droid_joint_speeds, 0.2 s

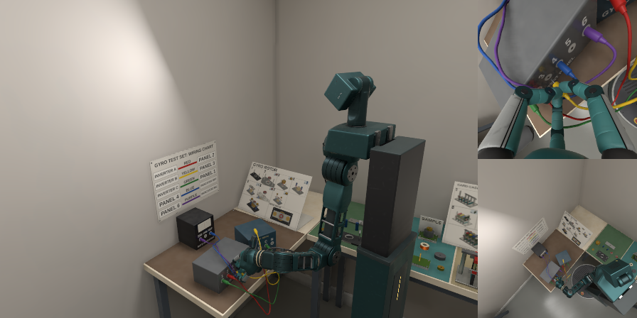R joints -85 2 112 -71 -80 -130, 300 327 65, 63 2 -78, -73 -33 -60, 0, tips 0 1 142, 10 6 150, -10 6 149. Torso joints 632. Base. Camera -456 961 867, 72 -62 -31, -67 -75 -4

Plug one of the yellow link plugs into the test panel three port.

[-0.01, 0.00, -0.02, -0.01, 0.00, 0.02, 0.82, 0.000, 0.000, 0.000, 0.000, 0.000, 0.000, 0.000, 0.000, 0.000, 0.000, 0.000, 0.000, 0.00]
